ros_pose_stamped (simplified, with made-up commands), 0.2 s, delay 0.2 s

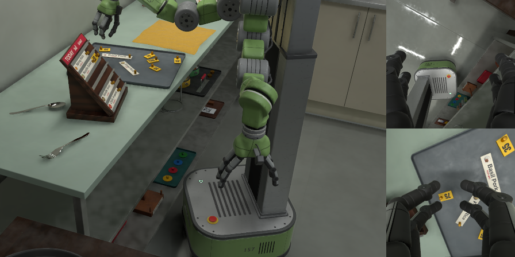R 542 -305 155, 27 -3 -96, -62 -77 -15, 29, tips 19 -22 147, 18 23 147, -18 22 147, -18 -22 147. L 186 583 90, 0 0 -100, 100 -8 0, 126, tips 18 74 147, 18 -74 147, -18 -74 147, -18 74 147. Base. Camera 549 1551 927, -17 -81 -56, -98 18 4
right_pose: {position: {x: 0.5415, y: -0.3054, z: 0.1550}, orientation: {x: -0.931, y: 0.337, z: -0.133, w: 0.031}}
right_gripper: {position: 0.0289}
right_thumb: {thumb_x: 0.0185, thumb_y: -0.0223, thumb_z: 0.1467}
right_index: {index_x: 0.0184, index_y: 0.0226, index_z: 0.1471}
right_middle: {middle_x: -0.0184, middle_y: 0.0224, middle_z: 0.1467}
right_ring: {ring_x: -0.0184, ring_y: -0.0225, ring_z: 0.1465}
left_pose: {position: {x: 0.1862, y: 0.5830, z: 0.0900}, orientation: {x: -0.734, y: -0.679, z: -0.001, w: 0.000}}
left_gripper: {position: 0.1261}
left_thumb: {thumb_x: 0.0184, thumb_y: 0.0740, thumb_z: 0.1466}
left_index: {index_x: 0.0184, index_y: -0.0741, index_z: 0.1465}
left_middle: {middle_x: -0.0184, middle_y: -0.0741, middle_z: 0.1465}
left_ring: {ring_x: -0.0184, ring_y: 0.0741, ring_z: 0.1465}
base: {forward: 0.0000, left: 0.0000, turn_left: 0.000}

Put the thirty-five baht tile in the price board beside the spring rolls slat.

right_pose: {position: {x: 0.5410, y: -0.3900, z: 0.1078}, orientation: {x: -0.980, y: 0.190, z: -0.066, w: 0.004}}
right_thumb: {thumb_x: 0.0185, thumb_y: -0.0227, thumb_z: 0.1466}
right_index: {index_x: 0.0184, index_y: 0.0227, index_z: 0.1470}
right_middle: {middle_x: -0.0184, middle_y: 0.0223, middle_z: 0.1466}
right_ring: {ring_x: -0.0184, ring_y: -0.0217, ring_z: 0.1465}
base: {forward: 0.0000, left: -0.0001, turn_left: 0.000}
